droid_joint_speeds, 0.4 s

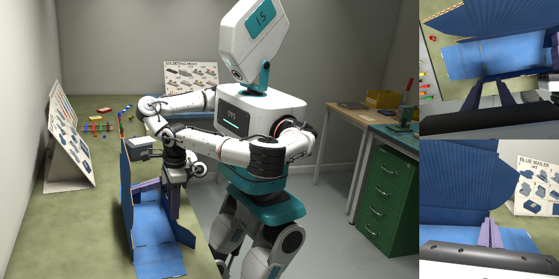R joints 88 5 -135 122 25 -117 149, 458 -141 879, 89 -32 -32, -33 -94 2, 2. L joints 101 35 -100 109 100 -82 61, 410 116 931, -2 -4 -100, -20 -98 4, 40. Torso joints 346. Base. Camera 819 1014 1564, -47 -80 -36, -87 48 6

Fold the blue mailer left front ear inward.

[-0.01, 0.00, -0.01, -0.01, -0.01, 0.01, 0.00, 1.00, -0.03, 0.26, -0.19, 0.57, -0.21, 0.00, 0.30, 1.00, 0.004, 0.000, 0.000, 0.000]
